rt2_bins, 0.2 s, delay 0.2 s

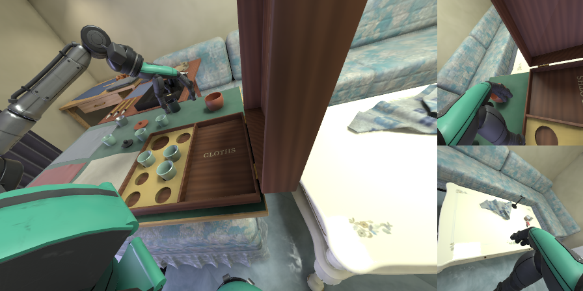R 438 -234 983, 0 0 -100, 100 0 0, 96, tips 15 -12 123, 21 106 124, 4 106 125, -13 107 122, -28 104 102. L 468 473 887, -1 0 -100, -97 26 1, 76, tips 15 -2 125, 24 -92 126, 6 -92 125, -10 -40 66, -21 -39 59. Base. Head 42 25. Camera 249 62 1065, 44 61 -66, 61 -74 -28

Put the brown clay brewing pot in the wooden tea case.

0 128 128 128 128 128 128 0 128 128 128 128 128 128 128 128 128 128 128 128 128 128 128 159 137 128 128 127 148 21 128 130 128 128 126 128 128 126 128 128 128 128 128 128 128 128 128 128 128 128
